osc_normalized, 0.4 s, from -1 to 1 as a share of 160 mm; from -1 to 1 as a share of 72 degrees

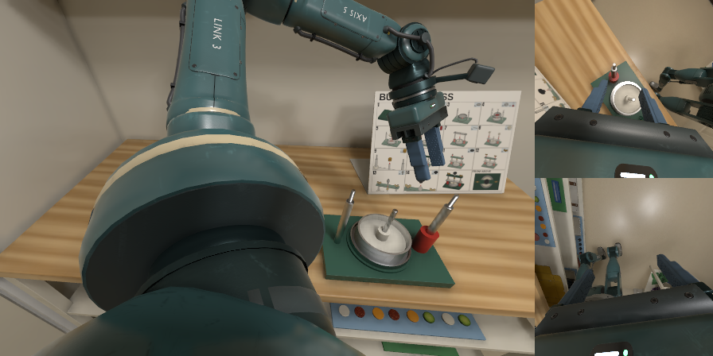R 307 -282 263, 0 0 -100, 0 -100 0, 110. L 440 309 237, 21 -52 -83, -93 -38 0, 56. Base. Head 72 39. Camera 55 81 483, 23 74 -64, 95 -30 0

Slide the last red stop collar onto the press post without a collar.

[0.000, 0.000, 0.000, 0.000, 0.000, 0.000, -1.00, -0.422, 0.388, -0.127, -0.001, 0.000, -0.043, -0.02, 0.000, 0.000, 0.000, 0.000, 0.000]
